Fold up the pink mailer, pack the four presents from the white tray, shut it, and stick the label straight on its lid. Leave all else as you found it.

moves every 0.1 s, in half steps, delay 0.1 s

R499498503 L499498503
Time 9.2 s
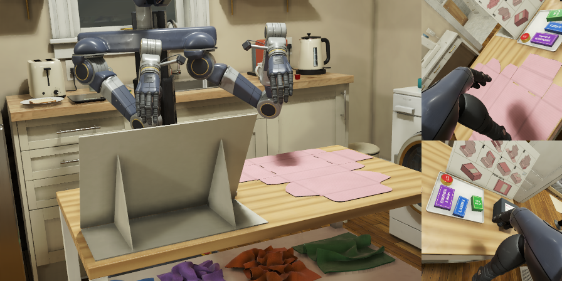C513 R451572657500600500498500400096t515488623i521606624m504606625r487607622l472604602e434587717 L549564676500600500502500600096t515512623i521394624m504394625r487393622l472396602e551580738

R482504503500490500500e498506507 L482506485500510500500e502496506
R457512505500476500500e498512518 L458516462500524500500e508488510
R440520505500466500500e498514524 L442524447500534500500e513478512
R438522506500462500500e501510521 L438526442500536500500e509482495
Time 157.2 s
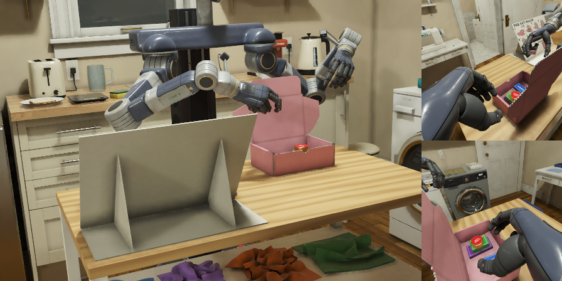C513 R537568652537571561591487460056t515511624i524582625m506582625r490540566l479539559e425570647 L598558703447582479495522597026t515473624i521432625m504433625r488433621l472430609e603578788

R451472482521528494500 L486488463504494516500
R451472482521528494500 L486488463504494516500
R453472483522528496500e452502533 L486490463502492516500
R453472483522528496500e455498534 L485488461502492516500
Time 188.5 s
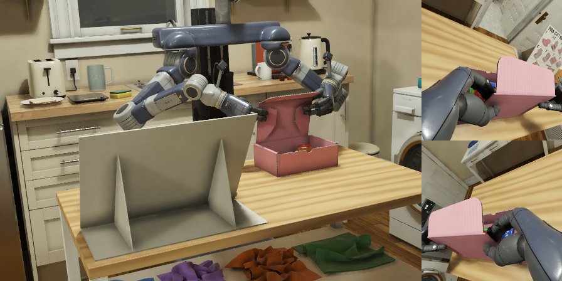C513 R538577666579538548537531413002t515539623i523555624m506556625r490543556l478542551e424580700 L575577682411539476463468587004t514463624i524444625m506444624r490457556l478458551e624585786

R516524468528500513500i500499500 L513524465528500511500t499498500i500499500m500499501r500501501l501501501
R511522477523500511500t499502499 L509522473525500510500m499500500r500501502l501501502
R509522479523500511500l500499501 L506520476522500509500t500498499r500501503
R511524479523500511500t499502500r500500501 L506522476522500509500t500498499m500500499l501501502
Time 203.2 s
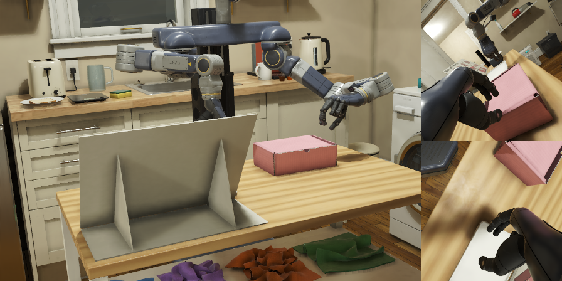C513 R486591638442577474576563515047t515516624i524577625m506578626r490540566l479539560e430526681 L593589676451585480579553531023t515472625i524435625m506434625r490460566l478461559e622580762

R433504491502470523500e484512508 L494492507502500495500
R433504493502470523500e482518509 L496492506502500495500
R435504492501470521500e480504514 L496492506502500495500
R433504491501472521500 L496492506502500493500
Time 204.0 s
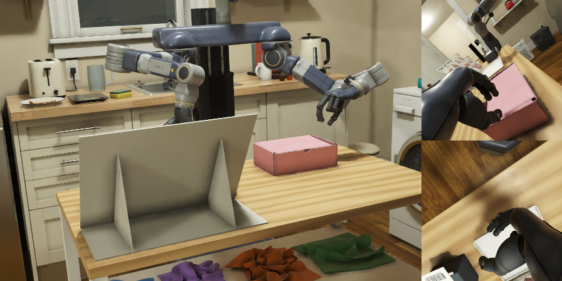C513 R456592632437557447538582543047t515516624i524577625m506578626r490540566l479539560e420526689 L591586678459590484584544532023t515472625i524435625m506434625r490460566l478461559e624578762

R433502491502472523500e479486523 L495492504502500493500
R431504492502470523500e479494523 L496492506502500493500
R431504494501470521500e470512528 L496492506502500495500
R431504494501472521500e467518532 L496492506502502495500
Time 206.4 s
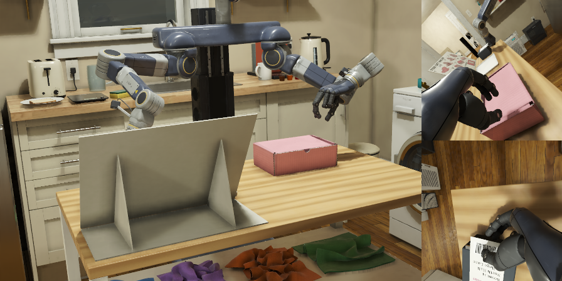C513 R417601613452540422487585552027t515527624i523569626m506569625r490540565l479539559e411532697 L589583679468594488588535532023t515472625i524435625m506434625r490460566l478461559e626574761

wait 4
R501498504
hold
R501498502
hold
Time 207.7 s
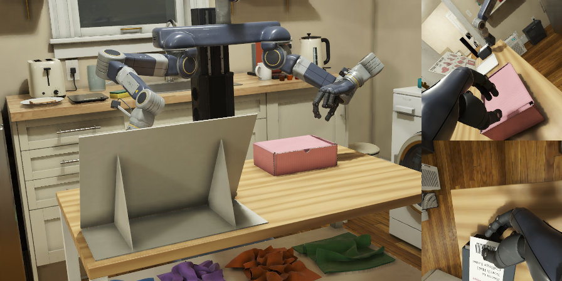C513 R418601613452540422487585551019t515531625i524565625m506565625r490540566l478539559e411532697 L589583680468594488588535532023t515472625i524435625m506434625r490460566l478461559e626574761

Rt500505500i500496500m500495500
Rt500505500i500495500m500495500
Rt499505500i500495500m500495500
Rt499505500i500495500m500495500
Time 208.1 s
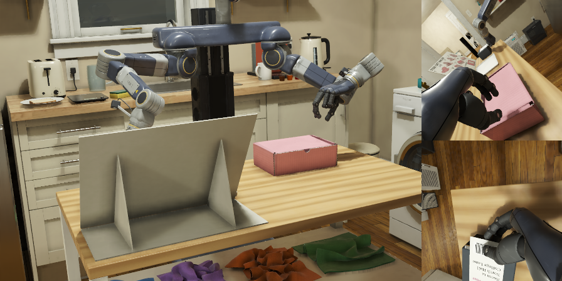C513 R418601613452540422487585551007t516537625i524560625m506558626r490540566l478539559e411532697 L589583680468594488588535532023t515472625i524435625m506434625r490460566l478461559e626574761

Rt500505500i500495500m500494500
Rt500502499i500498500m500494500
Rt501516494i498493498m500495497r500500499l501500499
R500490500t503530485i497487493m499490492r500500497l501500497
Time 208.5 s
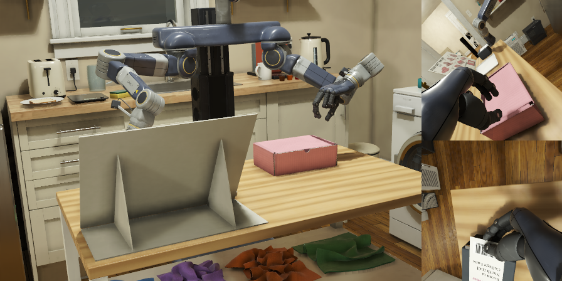C513 R418601613452540422487585551000t515540625i524557626m506552626r490540566l478539559e411532697 L589582680468594488588535532023t515472625i524435625m506434625r490460566l478461559e626574761

R501476497t505540476i496480490m498485489
R502468495t505537478r500500497l501500497
R504464494t504530485i499485494m498486492r500500497l501500498e509478495
R504462494t504528486m499487493l501500498
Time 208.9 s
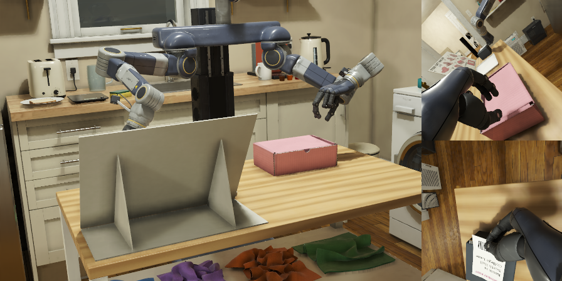C513 R418596611452540422487585552000t515545623i517555624m506552624r490540562l479539556e411530697 L589583679468594488588535532023t515472625i524435625m506434625r490460566l478461559e626574761

R504460492t503528486r500500497l500500498
R503458490t501527485l500500498
R501454491
R502448493t499528485m503489493r500501498l500501498
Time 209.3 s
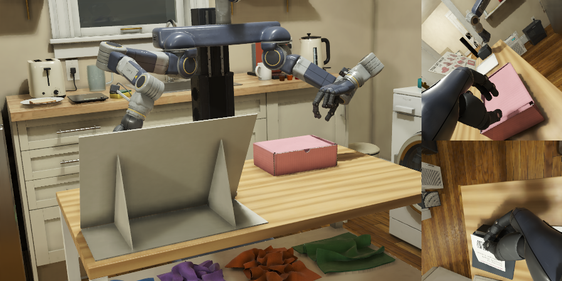C513 R419587609452540422487585552000t517545624i523556625m502551624r490540559l479539553e412526696 L589582679468594488588535532023t515472625i524435625m506434625r490460566l478461559e626574761

R502444495e500500500
R501438504e495504504
R497432514t499530484i498484493r499501499l500501499e491502510
R495442515t498528485i498485493e491504510
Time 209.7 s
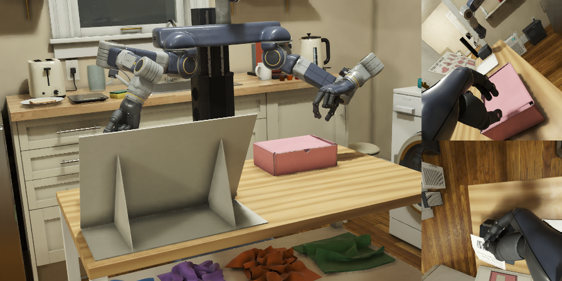C513 R419575609452540422487585552000t517545624i523556625m502550623r491541557l479540552e412524697 L589583679468594488588535532023t515472625i524435625m506434625r490460566l478461559e626574761

R497472510t498531482i497483492m503487492r499501499l500501499e495508504
Rt497530483i495485493m503488493r500501499l500501499
Rt496528485i495487494m502489494
Rt495528485m500490495r500502499
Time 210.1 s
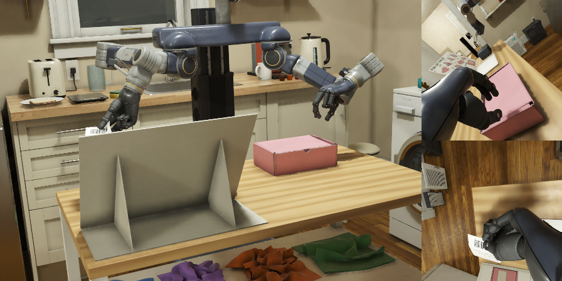C513 R418569610452540422487585552000t519545624i525556625m506550623r490542556l478542551e410525699 L589583680468594488588535532023t515472625i524435625m506434625r490460566l478461559e626574761

Rt494528485i496484493m499492496
R504498505500502500500
R531498514497512493500
R559498525496524484500
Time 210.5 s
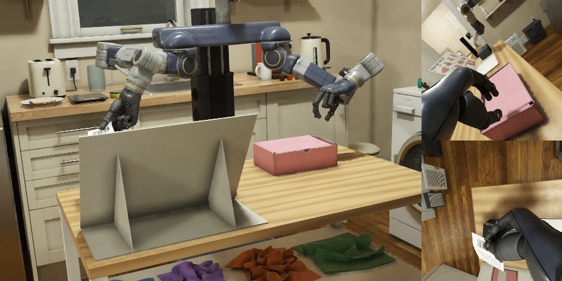C513 R419569611451540423488585552000t517545624i521556625m507551624r490543556l478542550e410525699 L589582680468594488588535532023t515472625i524435625m506434625r490460566l478461559e626574761

R571498531497530482500
R574498532499532481500
R574500532499532479500t495529484i499482492m498490495e527504470
R571498531497532480500e528500472
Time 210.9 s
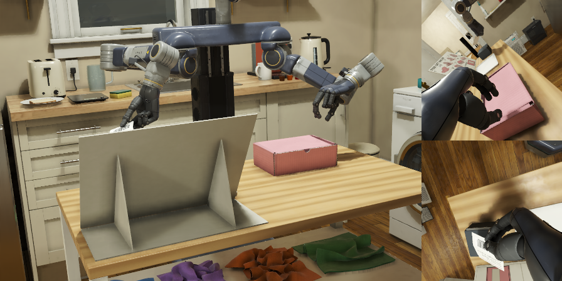C513 R434570617441546434512586550000t517545624i521556625m507551624r490543556l478542550e415526693 L589583679468594488588535532023t515472625i524435625m506434625r490460566l478461559e626574761

R571498529497532480500t495528484i498484492e528506472
R571498529497532480500t494528485i496488495m501488493e530508472
R569498530497530482500m502487492e529508474
R569498530497530482500e528506477
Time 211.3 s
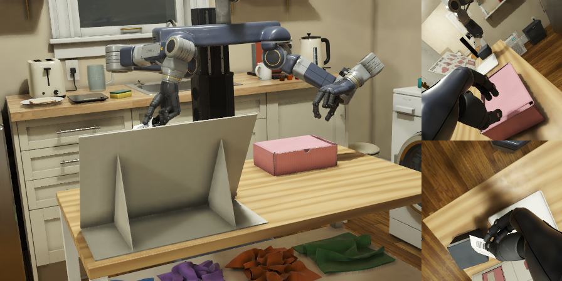C513 R452570625434555450538583541000t514544624i522555625m503552625r490543556l478542550e422527687 L589583680468594488588535532023t515472625i524435625m506434625r490460566l478461559e626574761

R568498528499532481500t496527485i498486493e533500475
R567496526500534483500e534496477
R567494524501534485500e538498475
R564494523503534486500e538494477
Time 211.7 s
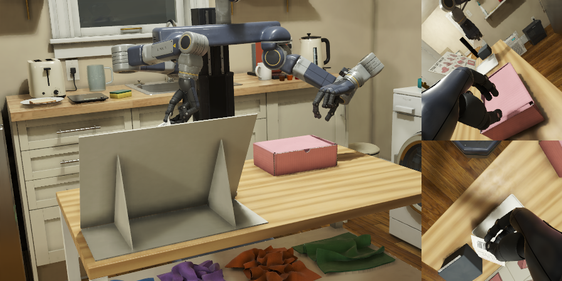C513 R465570631431563465555578531000t514544624i521555624m501552624r490543556l478542550e426527683 L589583680468594488588535532023t515472625i524435625m506434625r490460566l478461559e626574761

R562494522505534485500e537492480
R562492522505534485500t496527485m504486492e534492483
R561492520506534487500e538494481
R560492518507534489500e536486487
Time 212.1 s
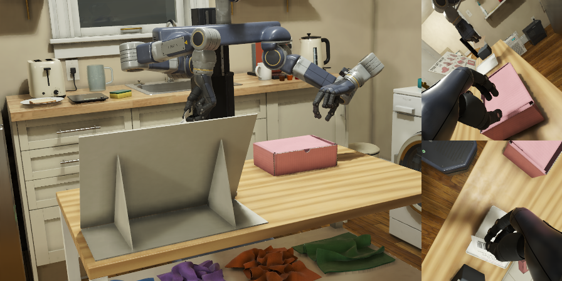C513 R479569636432571485569570518000t514544623i521555624m502552624r490543556l478542550e434525679 L589582680468594488588535532023t515472625i524435625m506434625r490460566l478461559e626574761

R558492519507534489500m502487493e536488487
R558492519507534489500e532498488
R556492518508534488500t495527486m501488494
R556492518508534488500t493527485m498491495
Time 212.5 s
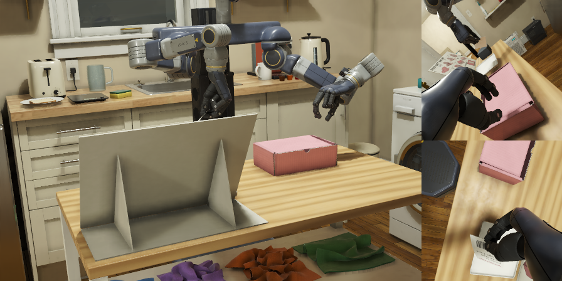C513 R492567640437577507577563502000t515544624i522554624m508552624r490543556l478542550e441523677 L589583680468594488588535532023t515472625i524435625m506434625r490460566l478461559e626574761

R556494518507534489500
R556494518507534489500
R556496518509534490500e525502493
R555498516510534492500t495527486m498488494
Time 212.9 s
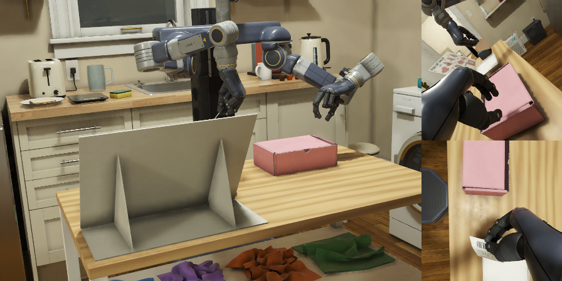C513 R505566645447581527581557485000t513544623i521554624m508554625r490543556l478542550e447525674 L589583680468594488588535532023t515472625i524435625m506434625r490460566l478461559e626574761

R552500514511534494500
R551502515511534494500
R551506515511534496500
R550506513512534498500 L499498503
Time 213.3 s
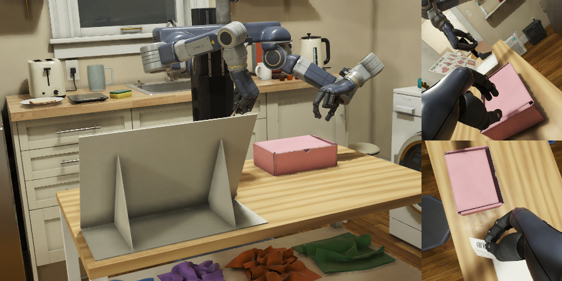C513 R517567648460580545577556469000t513544624i521554624m508554625r490543556l478542550e452527673 L589583680468594488588535532023t515472625i524435625m506434625r490460566l478461559e626574761

R549508511514534497500t497527486i499488495m497487493
R547510512515534499500e526510495
R545512513515534499500e524506495
R545512511515532501500
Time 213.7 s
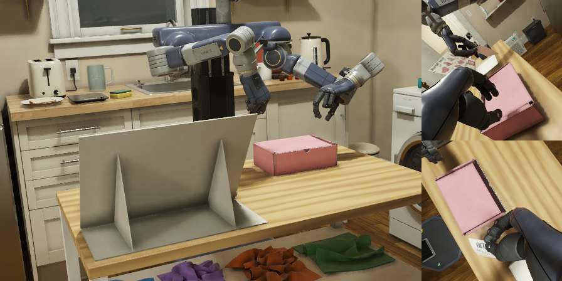C513 R529569651475574562568559457000t513544624i522553624m509554625r490543556l478542550e458529671 L589582680468594488588535532023t515472625i524435625m506434625r490460566l478461559e626574761

R545512511515532501500i499490495m496486492
R545512511515534501500
R545514511515534501500
R545514511515532501500t498527486i498492497m496485492
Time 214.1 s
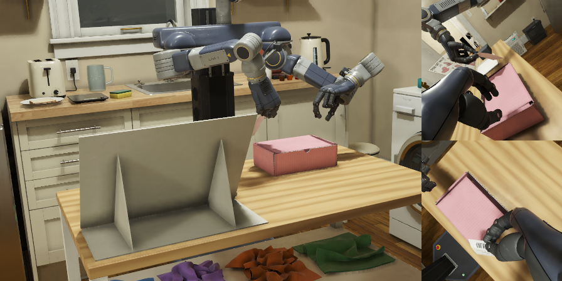C513 R541572654494565576553566448000t513544624i524552623m509554625r490543556l478542550e464533670 L589582680468594488588535532023t515472625i524435625m506434625r490460566l478461559e626574761

R544514514515532501500
R544514514515534501500t501527486m498484491
R544512514515534501500t505525487m504484491
R544514514517532500500
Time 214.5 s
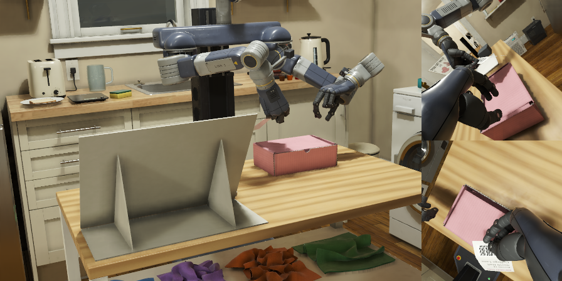C513 R550574657511556582541573445000t510547622i523552624m506555626r490543556l478542550e466536670 L589582680468594488588535532023t515472625i524435625m506434625r490460566l478461559e626574761

R544514514517532500500t501523488i497491496m497482489
R543514512515534501500
R544512514515534501500t502523488m497481489
R539512513515530501500
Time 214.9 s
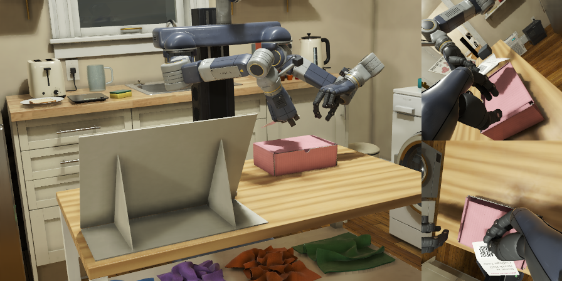C513 R563578659534545583525581446000t511548622i523552624m506555626r490543556l478542550e469542670 L589582680468594488588535532023t515472625i524435625m506434625r490460566l478461559e626574761

R523506511509518501500t504523488i498490495m499481488
R506502504
R498500501
hold
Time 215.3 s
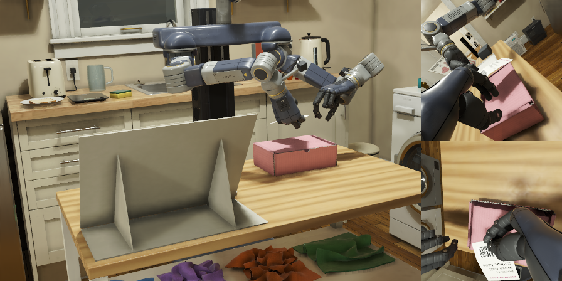C513 R566578661540542581520583448000t511548622i523552624m505555626r490543556l478542550e470543670 L590582680467594488588535532023t515472625i524435625m506434625r490460566l478461559e626574761

hold
hold
Rt505523489m500480488
R496500501
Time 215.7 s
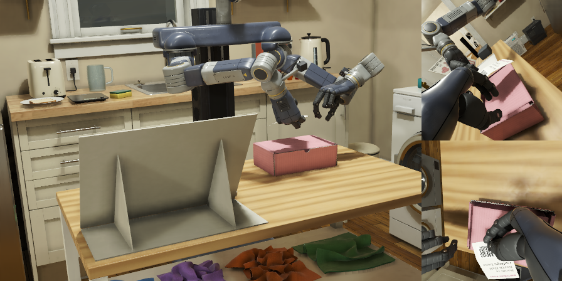C513 R566578660540542581520583448000t511548622i523552624m505555626r490543556l478542550e470543670 L589582680467594488588535532023t515472625i524435625m506434625r490460566l478461559e626574761

hold
hold
Rt506523488m500480487
hold
R498502501496508500500
